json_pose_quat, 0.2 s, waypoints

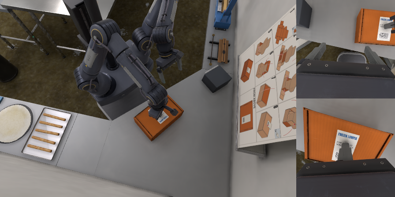R 462 -31 97, 10 4 -99, 32 -95 -1, 0. L 362 144 183, 42 -1 -91, -2 -100 0, 110. Base. Camera 649 -256 948, -32 26 -91, 66 75 -2
{"right": {"position": [0.462, -0.031, 0.097], "rotation": [0.011, -0.985, -0.163, -0.052], "gripper": 0.000}, "left": {"position": [0.362, 0.144, 0.183], "rotation": [0.003, 0.976, -0.010, 0.215], "gripper": 0.110}, "base": [0.000, 0.000, 0.000]}

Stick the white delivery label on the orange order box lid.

{"right": {"position": [0.462, -0.031, 0.092], "rotation": [0.011, -0.985, -0.163, -0.051]}, "left": {"rotation": [0.003, 0.976, -0.011, 0.215]}}
